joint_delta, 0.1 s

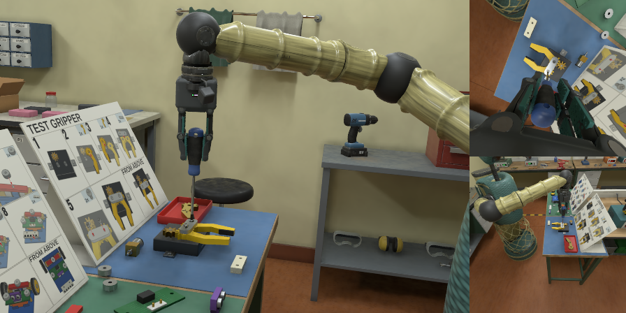R joints 112 13 90 87 107 98 -68, 718 133 213, 5 -5 -100, 61 79 -1, 31. Torso joints 488. Base. Camera -104 725 428, 74 -63 -22, -64 -77 6

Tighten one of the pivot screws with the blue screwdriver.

R517486467477529492759470 B500500500
